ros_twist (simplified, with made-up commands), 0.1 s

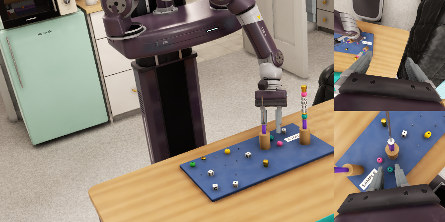R 381 124 43, 40 -32 -86, -62 -78 0, 32. L 343 364 350, 0 0 -100, 0 100 0, 94. Base. Camera 1473 -590 778, -85 30 -43, 39 91 -15

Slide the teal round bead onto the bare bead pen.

right_twist: {linear: {x: 0.012, y: -0.016, z: -0.052}, angular: {x: -0.01, y: 0.00, z: 0.02}}
right_gripper: {position: 0.032}
left_twist: {linear: {x: 0.000, y: 0.000, z: 0.000}, angular: {x: 0.00, y: 0.00, z: 0.00}}
left_gripper: {position: 0.094}
cmd_vel: {linear: {x: 0.000, y: 0.000}, angular: {z: 0.00}}
